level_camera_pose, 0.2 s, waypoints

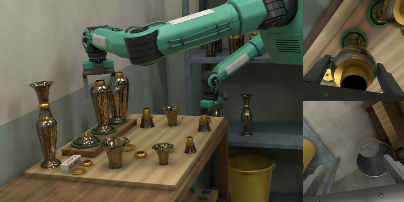R 240 648 2119, 0 100 0, -67 0 -74, 110. L -212 383 1729, 0 100 0, 98 1 19, 86. Base. Camera 1394, -1 24 97, 100 6 0
R560662780500600500433500426110 L447596682500600500598501519086 B500500500

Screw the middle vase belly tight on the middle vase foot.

L447596682499600500597501522086
